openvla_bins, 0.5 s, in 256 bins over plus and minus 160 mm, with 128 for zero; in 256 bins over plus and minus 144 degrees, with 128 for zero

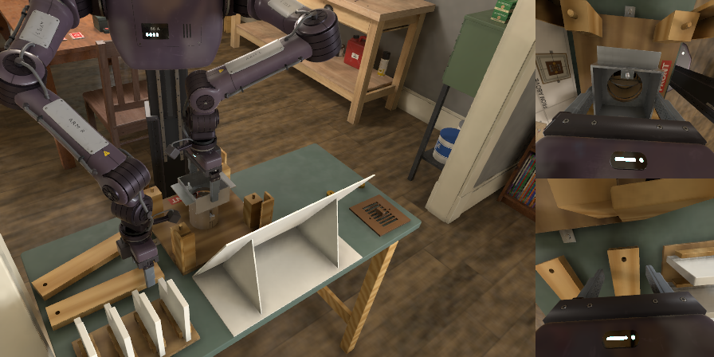R -301 220 983, -8 77 63, 57 55 -60, 75. L -172 18 1088, -8 78 62, -59 -54 60, 102. Base. Camera 846, 8 -78 -62

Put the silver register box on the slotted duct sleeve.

127 141 138 128 128 128 174 128 128 128 128 128 128 209 128 128 128
